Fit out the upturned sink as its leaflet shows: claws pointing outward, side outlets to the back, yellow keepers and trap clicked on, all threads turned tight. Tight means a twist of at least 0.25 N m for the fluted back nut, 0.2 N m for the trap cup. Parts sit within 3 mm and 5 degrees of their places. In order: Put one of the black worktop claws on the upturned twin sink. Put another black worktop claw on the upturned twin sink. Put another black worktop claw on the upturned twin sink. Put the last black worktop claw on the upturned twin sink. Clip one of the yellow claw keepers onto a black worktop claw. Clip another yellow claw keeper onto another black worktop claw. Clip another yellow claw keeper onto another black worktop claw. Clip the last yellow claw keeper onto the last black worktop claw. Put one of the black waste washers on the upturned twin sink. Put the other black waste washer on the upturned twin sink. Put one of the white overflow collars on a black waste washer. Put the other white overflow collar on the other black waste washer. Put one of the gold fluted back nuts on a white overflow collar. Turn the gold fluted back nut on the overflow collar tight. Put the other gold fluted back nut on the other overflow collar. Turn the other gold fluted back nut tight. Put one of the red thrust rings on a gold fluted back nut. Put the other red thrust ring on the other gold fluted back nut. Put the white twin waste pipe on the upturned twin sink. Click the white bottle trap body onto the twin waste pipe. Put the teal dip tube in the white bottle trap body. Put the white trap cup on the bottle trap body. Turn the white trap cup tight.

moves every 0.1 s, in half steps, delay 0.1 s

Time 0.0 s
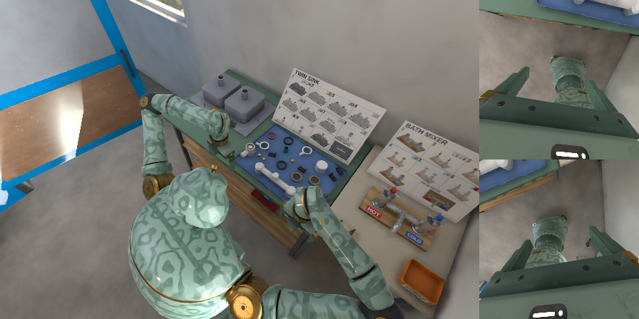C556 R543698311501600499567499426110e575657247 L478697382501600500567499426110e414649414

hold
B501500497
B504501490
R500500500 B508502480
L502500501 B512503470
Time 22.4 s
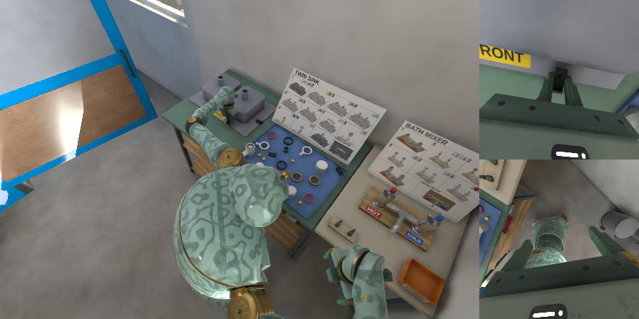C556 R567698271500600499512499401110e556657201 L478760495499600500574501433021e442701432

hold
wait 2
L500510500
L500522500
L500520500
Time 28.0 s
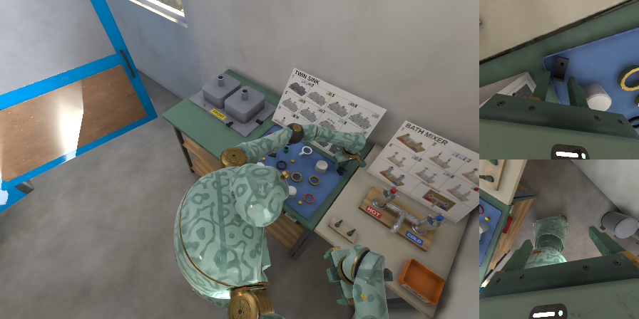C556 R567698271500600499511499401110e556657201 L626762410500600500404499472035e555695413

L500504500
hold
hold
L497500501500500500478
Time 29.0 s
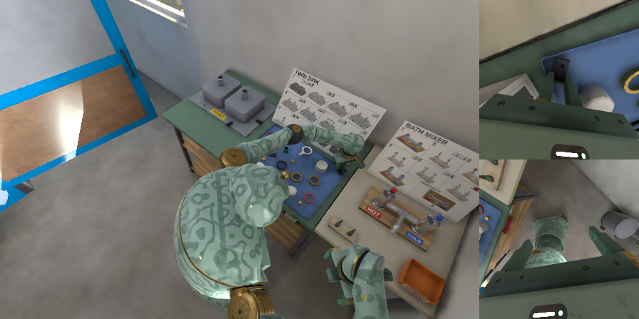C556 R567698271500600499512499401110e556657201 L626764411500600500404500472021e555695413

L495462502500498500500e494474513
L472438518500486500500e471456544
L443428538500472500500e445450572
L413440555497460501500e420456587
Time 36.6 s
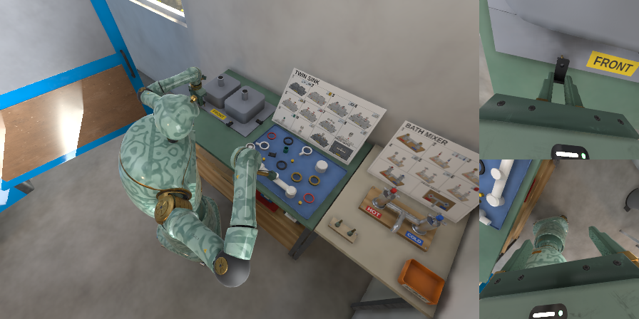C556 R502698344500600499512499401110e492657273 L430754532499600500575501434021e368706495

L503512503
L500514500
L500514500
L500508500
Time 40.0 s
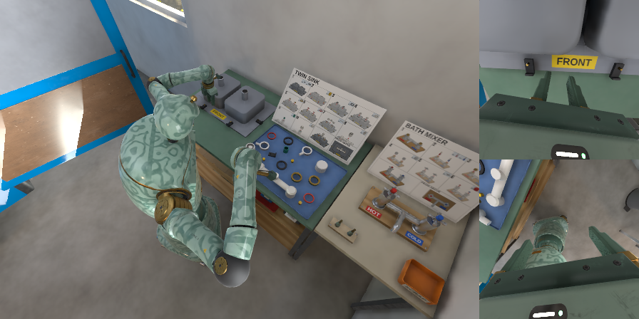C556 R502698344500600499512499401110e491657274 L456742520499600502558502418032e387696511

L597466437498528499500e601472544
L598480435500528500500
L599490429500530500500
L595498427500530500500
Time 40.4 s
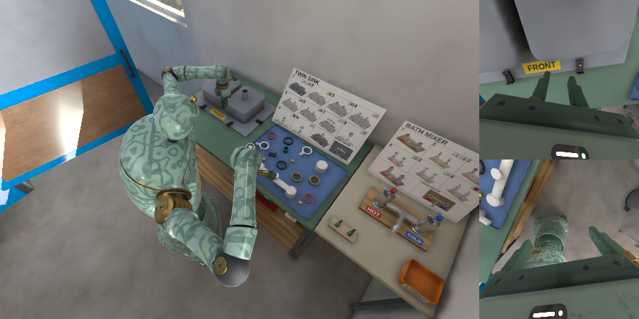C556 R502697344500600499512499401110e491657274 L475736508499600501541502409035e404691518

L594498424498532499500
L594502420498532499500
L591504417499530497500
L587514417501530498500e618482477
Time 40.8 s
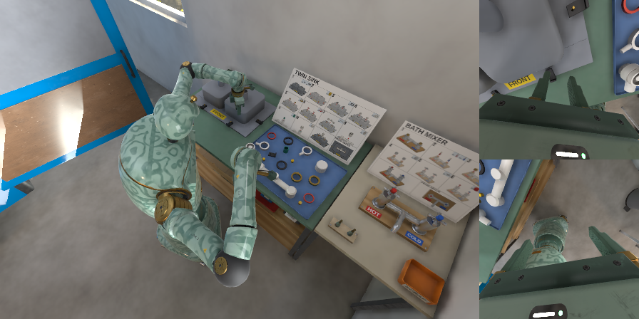C556 R502698344500600499512499401110e491657274 L495736492498600501519501402035e430685520

L583524415501530498500e610486471
L581530414499530497500
L578534412499528497500
L574534411499528497500
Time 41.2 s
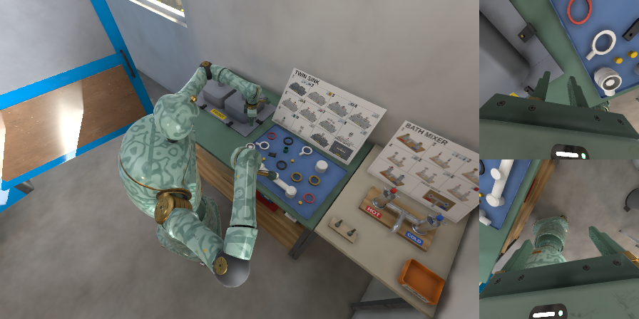C556 R502698343500600499512499401110e491657274 L514741473499600501496501400035e455683514

L572534405499530497500
L566534409499528497500
L562532412501526498500
L552526425501522498500
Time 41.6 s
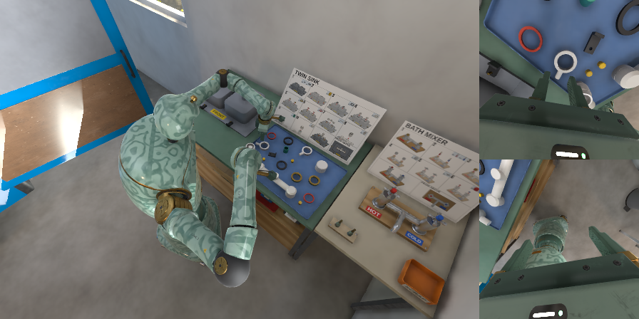C556 R502698343500600499512499401110e491657274 L529749452499600501475501403035e476686500

L542522438499518497500
L531516457499514497500
L520510472499510497500
L509504489
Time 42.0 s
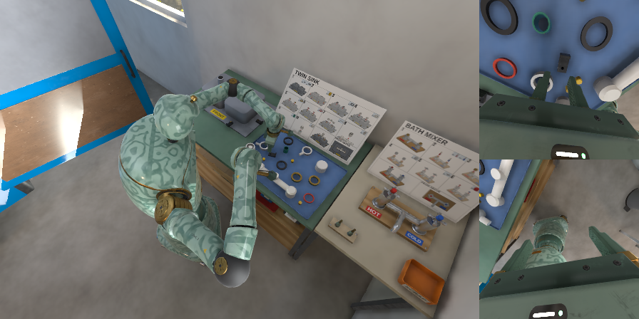C556 R502698343500600499512499401110e491657274 L538754437499600501461501408035e488691487

L503502497
L500500500500500500500
L499498502
hold
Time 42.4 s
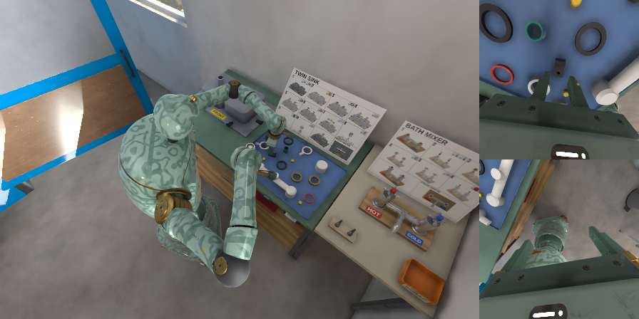C556 R502698344500600499512499401110e491657274 L539755436499600501460501408035e489691486

hold
hold
L503518499498490499500
L505536498497482497500
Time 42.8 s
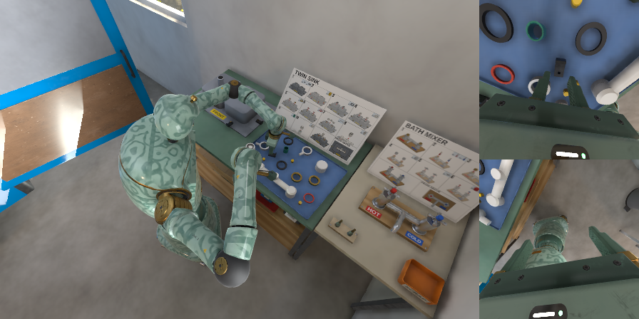C556 R502698343500600499512499401110e491657273 L539755436500600501461501408035e489691486

L503544497
L501538498498496499500
L498528499
L500516500
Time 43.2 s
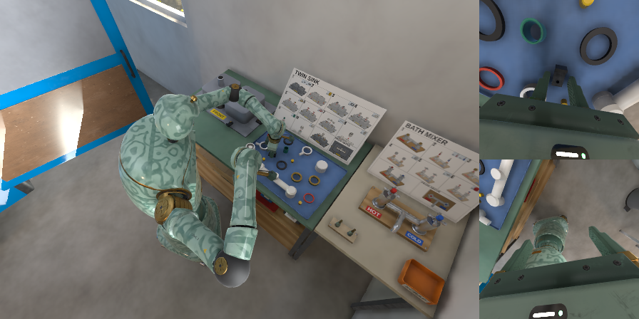C556 R502698343500600499512499401110e491657273 L540764436500600499468499405035e488696485

L500508500
hold
hold
L497498501500500500478
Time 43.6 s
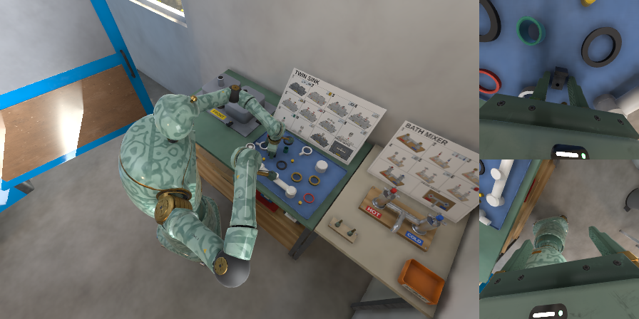C556 R502698343500600499512499401110e491657273 L540766436500600499468499405035e488697485

hold
hold
hold
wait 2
L494472508500494500500
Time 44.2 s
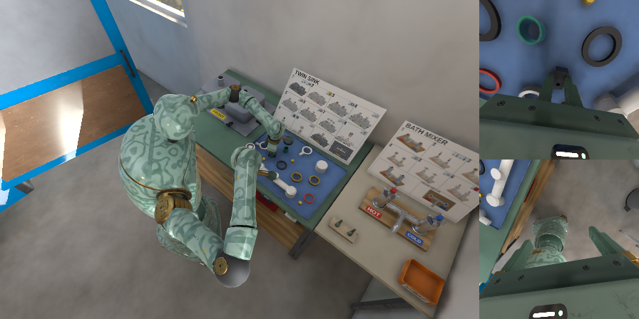C556 R502698344500600499512499401110e491657273 L540766436500600499468499405021e488697485

L484446521500488500500
L460438548500474500500
L439444575500460500500
L428452590499452502500
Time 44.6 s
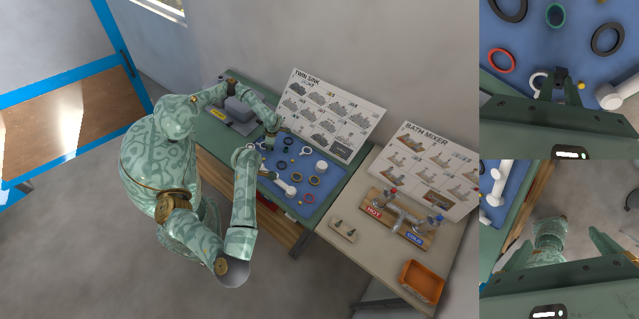C556 R502698343500600499512499401110e491657273 L534755443502600499482500402021e484691492

L425458591498450504500
L425460591501448503500
L427460592501450503500
L426460594501448503500
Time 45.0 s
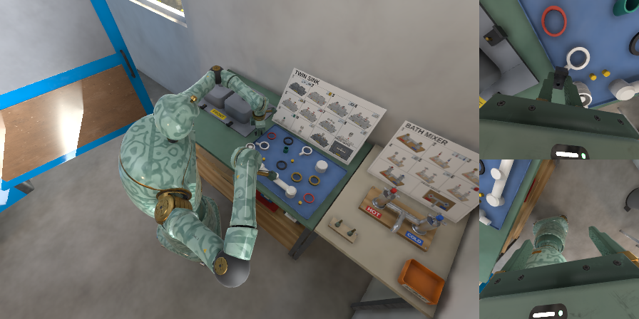C556 R502698343500600499512499401110e491657273 L519746463502600499519499402021e466685508

L424462593499448502500
L424462593499448502500
L426466594499448502500
L425478595501448503500
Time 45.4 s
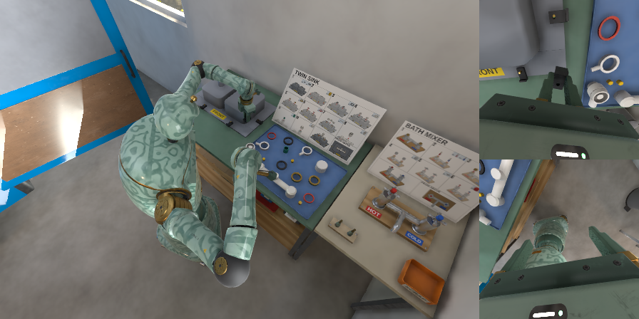C556 R502698344500600499512499401110e491657273 L501737486502600499558498419021e436684520

L424490597501448503500
L424496599499446502500
L422498598499446502500
L422500598501446503500
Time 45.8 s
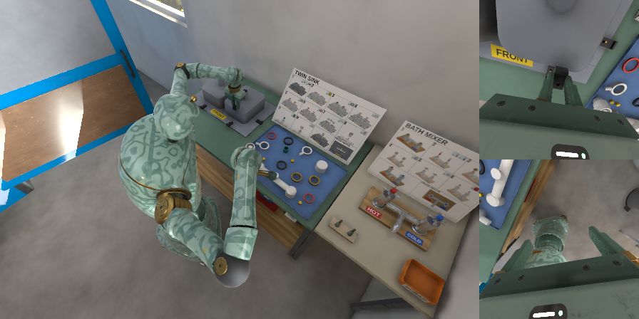C556 R502698344500600499512499401110e491657273 L485736506502600498585498447021e414689520

L424500599501446503500e419526485
L424500599502446501500e429526483
L423500601502444501500e437522480
L424500599500446500500e452512480
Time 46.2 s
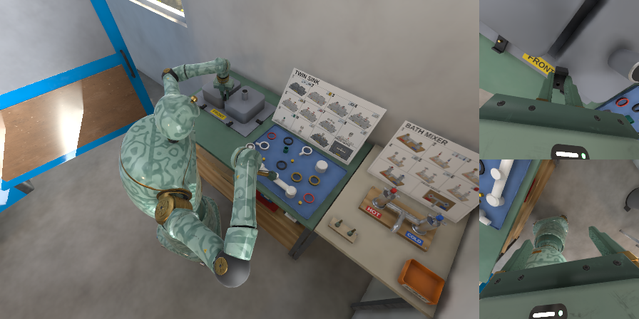C556 R502697344500600499512499401110e491657273 L469736527502600499599498485021e398694516

L424500599499446502500e459508483
L424500599501446503500e469506486
L423500601502446501500e476504489
L420500602502446501500e487502494
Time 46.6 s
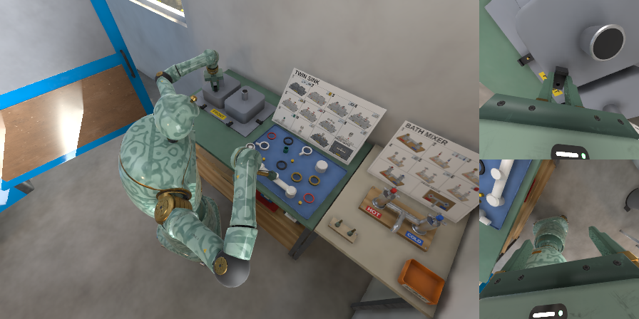C556 R502698344500600499512499401110e491657273 L452736548502600499597499524021e391695513

L421498600502446501500e495500497
L421500600501446503500e507498503
L424504599501448503500e518498508
L434530586504454502500
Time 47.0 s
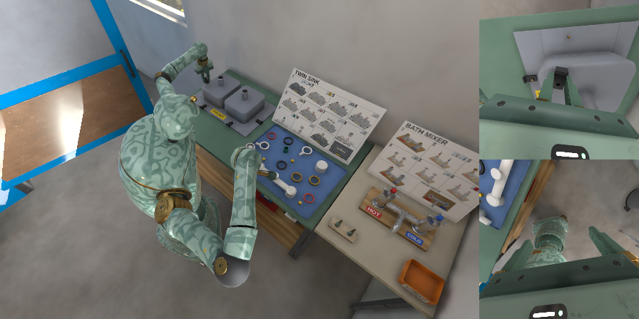C556 R502698344500600499512499401110e491657273 L436736569502600498581500559021e392695514

L449556569504464502500
L467568544502476501500
L479566526502486501500
L488550512
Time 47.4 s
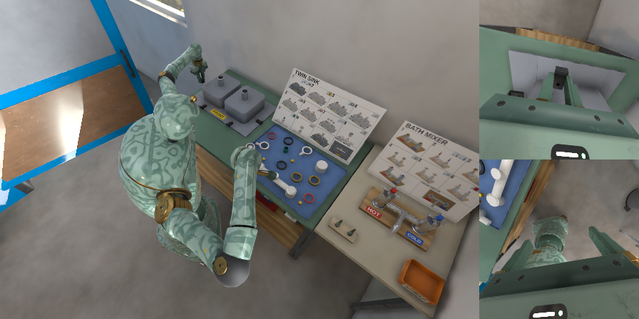C556 R502698344500600499512499401110e491657273 L428749579501600499567500574021e395697515

L493532506502498501500
L497514503502498501500
L499504502
hold
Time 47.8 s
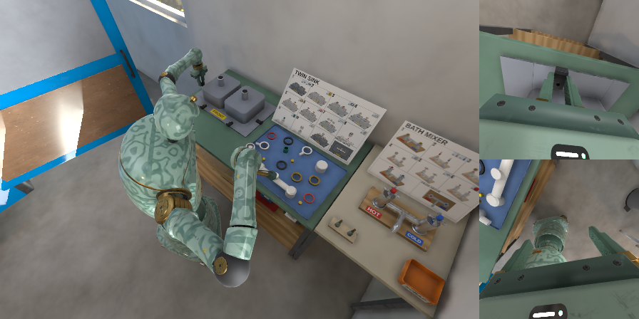C556 R502698344500600499512499401110e491657273 L427754580501600500566499575021e396697515

hold
L510506502
L521512503e519508507
L521512503502502501500e514506504
L514510502
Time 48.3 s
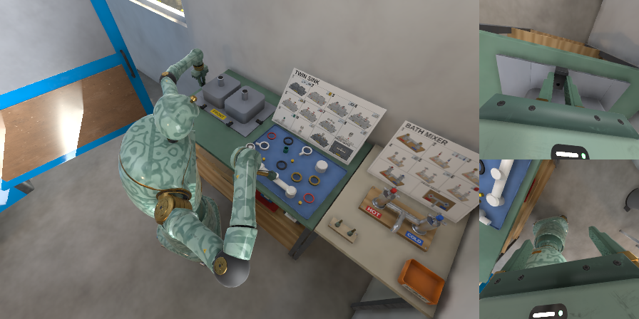C556 R502697344500600499512499401110e491657274 L430756580501600500566500575021e398698516

L506510501
L502510501
L500514500
L500514500
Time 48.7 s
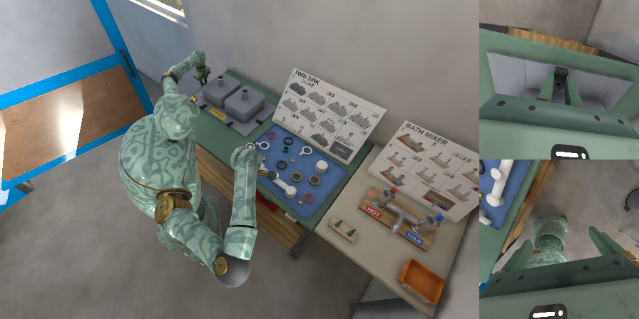C556 R502698344500600499512499401110e491657274 L432758581500600501567499574021e399698516

L498508499
hold
hold
L500510500
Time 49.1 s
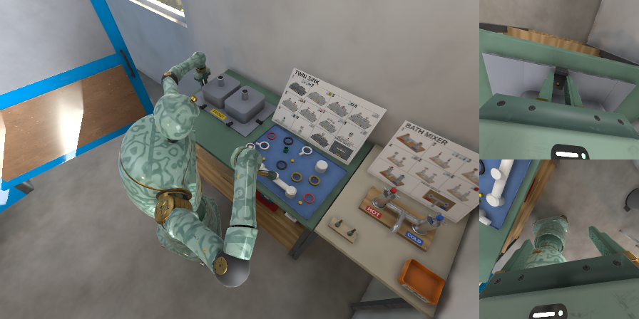C556 R502698344500600499512499401110e491657274 L432760581501600501567499574021e399698516

L500520500
L500520500
L498514499
L498506499
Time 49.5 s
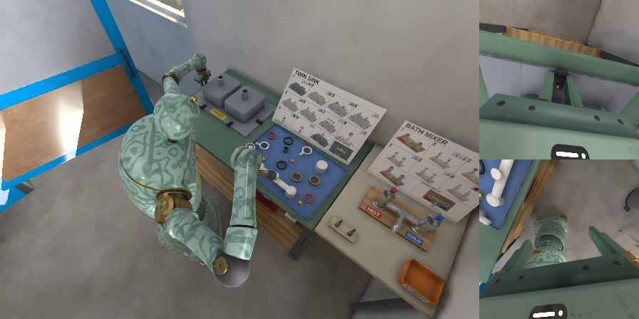C556 R502698344500600499512499401110e491657274 L432764581500600501567499574021e400699516

hold
hold
L500500500500500500500
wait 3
L500500500500500500511
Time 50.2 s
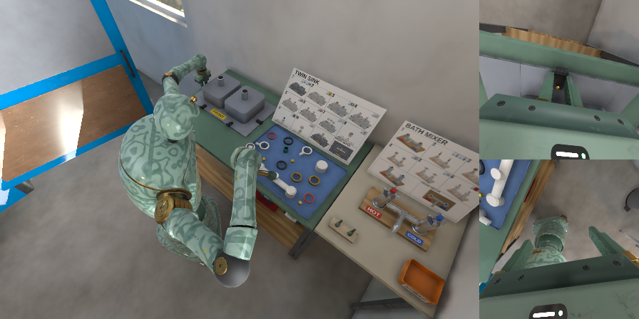C556 R502698344500600499512499401110e491657274 L432764581500600501567499574021e400699516

hold
hold
hold
L498488499
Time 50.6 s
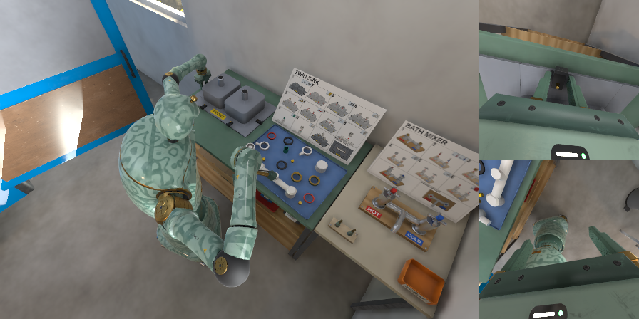C556 R502698344500600499512499401110e491657274 L432764581500600501567499574032e400699516

L498460499
L500428496
L506400487500506500500
L516392470499514502500e484486497
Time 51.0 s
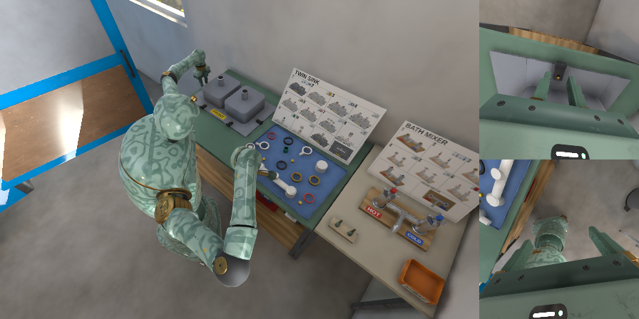C556 R502698344500600499512499401110e491657274 L432753580500600501568499574032e398697516

Re500500500 L532404444499524502500e479492493
Re500500500 L546426424498536499500e476492491
L556450407497544501500e476494489
L561468396497548501500e482496492
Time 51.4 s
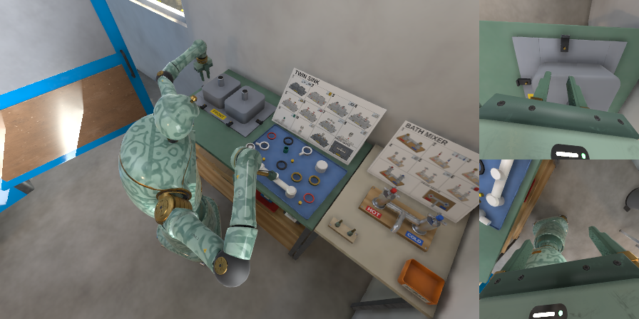C556 R502698344500600499512499401110e491657274 L440734568501600501582499558032e393694514

L564480391497550501500e487494494
L565490391497550501500e498496499
L566500390497552501500e511498505
L567510388497552501500e518500508
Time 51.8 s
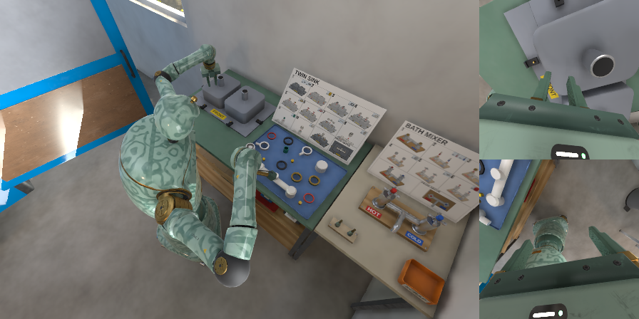C556 R502698344500600499512499401110e491657274 L455731542500600502598500520032e391694514

L566514390496552500500
L564514391496550498500
L564514389498550499500
Re500498500 L564514389497552501500e561492519
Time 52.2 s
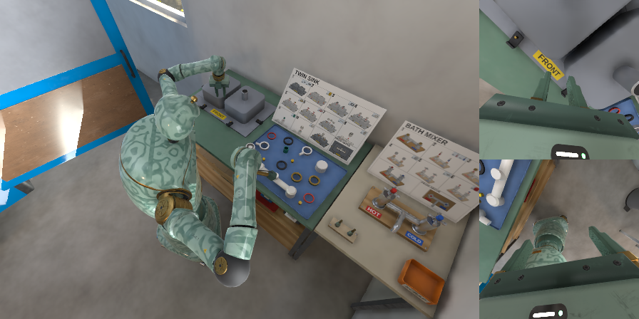C556 R502697344500600499512499401110e491657274 L468733522500600501599500487032e396692516

L564516389497552501500e574490521
L565514391498550499500e584482519
L564514389497552501500
L566514390497552501500
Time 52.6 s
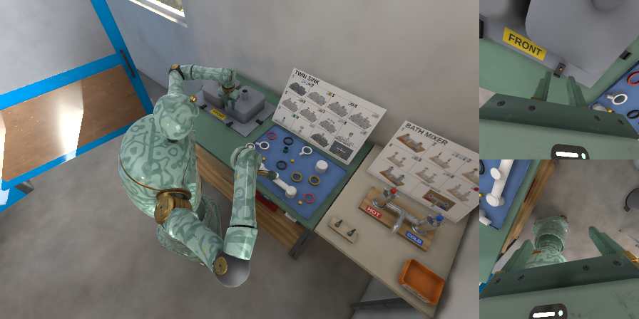C556 R502698344500600499512499401110e492657274 L482737499499600501587501451032e411690520

L565514391498552499500
L563514392498552499500
L564514389498552499500e625476478
L565514391498550499500
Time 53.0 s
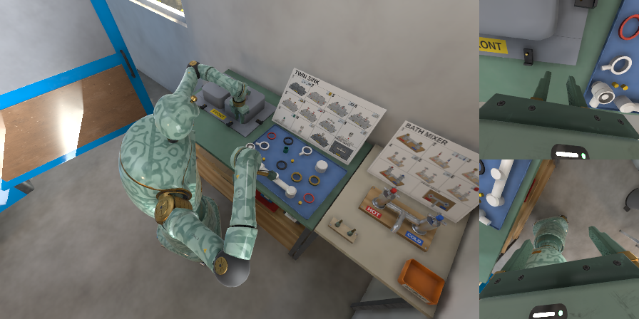C556 R502697344500600499512499401110e491657274 L498740473499600501559501420032e443683518

L566514390498552499500
L565514391498552499500
L563512397498548499500
L557512405498544499500
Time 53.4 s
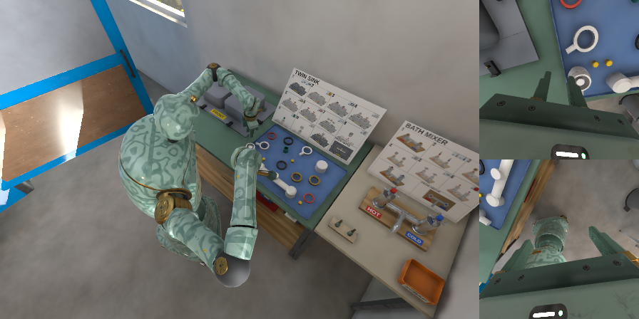C556 R502698344500600499512499401110e491657274 L511743453499600501530501405032e463682510

L546510420498538499500
L536508437498530499500
L526504457498520499500
L517504473498512499500
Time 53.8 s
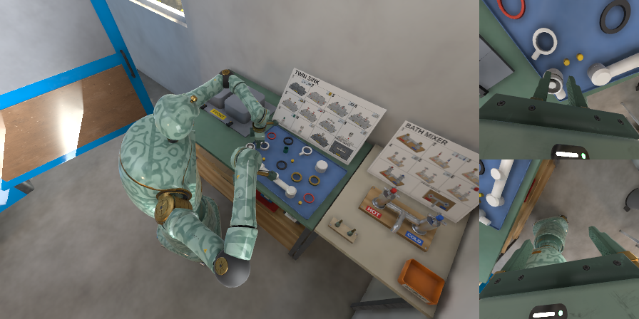C556 R502698343500600499512499401110e491657274 L521745437499600501504501400032e481684496

hold
L500500496501502498500
L498498499
hold
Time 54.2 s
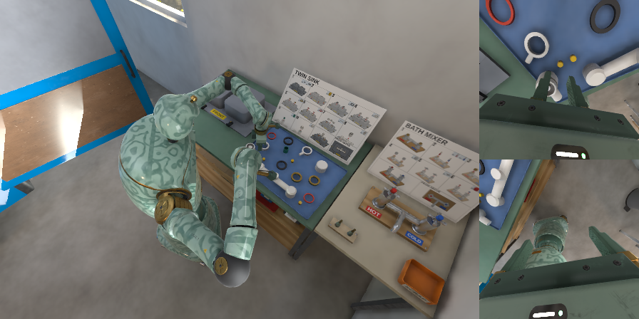C556 R502698344500600499512499401110e491657274 L521745435499600501501501400032e482684495

hold
L501528498498500499500
L503558497
L503572497499500497500
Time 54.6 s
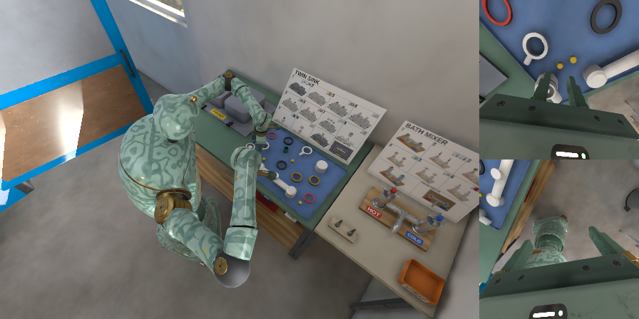C556 R502698343500600499512499401110e491657273 L522751435500600500501500400032e482688494

L503568499
L498552499
L498536499
L500522500
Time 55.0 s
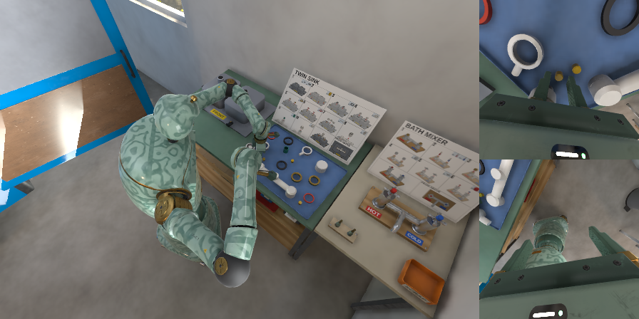C556 R502698344500600499512499401110e491657273 L522763435501600500501500400032e482695494

L500514500
hold
hold
L500498500500500500468
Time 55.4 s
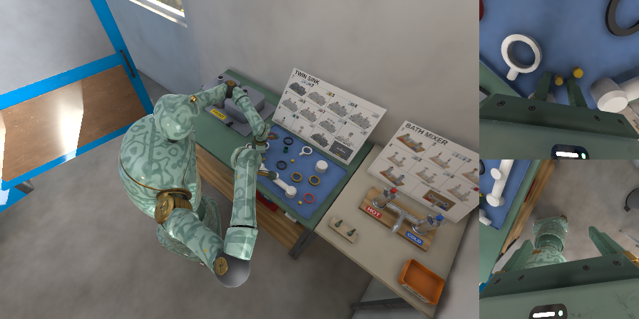C556 R502698344500600499512499401110e491657273 L522765435501600500501500400032e482696493

hold
hold
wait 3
L498476499
L498450499
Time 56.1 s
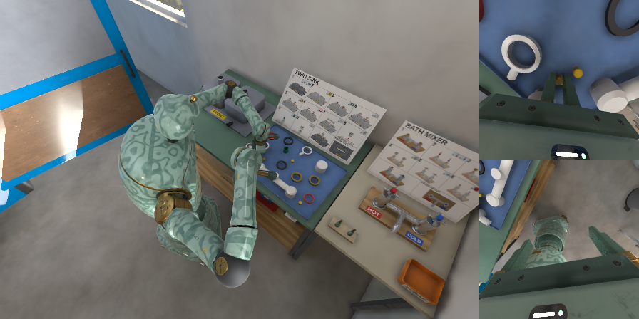C556 R502698344500600499512499401110e491657274 L522765435501600500501500400015e482696493

L497424501
L495412506500498500500
L475426535500494500500
L454454567499490502500
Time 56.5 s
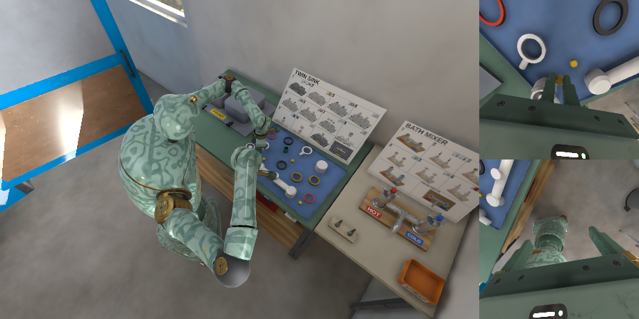C556 R502698343500600499512499401110e491657274 L522748436502600500502500400015e479685497

L439480589499484502500
L432500599501482503500
L430512600501482503500
L429518602501484503500
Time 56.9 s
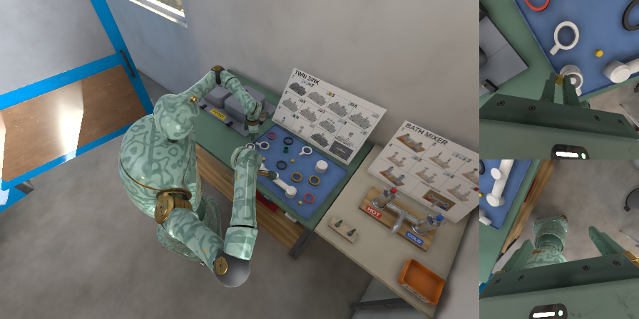C556 R502698344500600499512499401110e491657273 L509745455501600499513499401015e459685512

L429522602500484500500
L432522601500482500500
L433520597502482501500
L438518591501484503500
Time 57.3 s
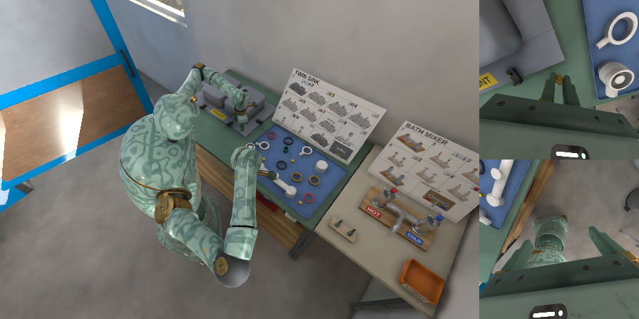C556 R502698344500600499512499401110e491657273 L496749474502600499524499403015e439687519

L449516578502488501500
L459514560500490500500
L473512540
L483510523502496501500
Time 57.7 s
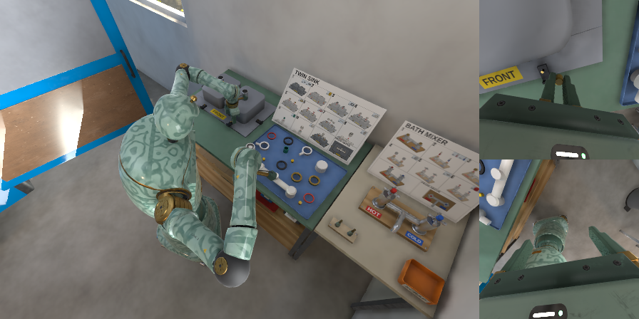C556 R502698344500600499512499401110e491657273 L484753492501600499534499406015e417689520

L491506509
hold
hold
L496506509
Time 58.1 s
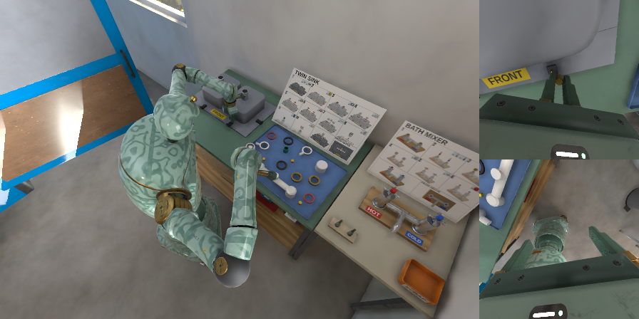C556 R502698344500600499512499401110e491657273 L482754494501600500535500406015e416689520

L490512517
L490510517502500501500
L493508510
L496510505
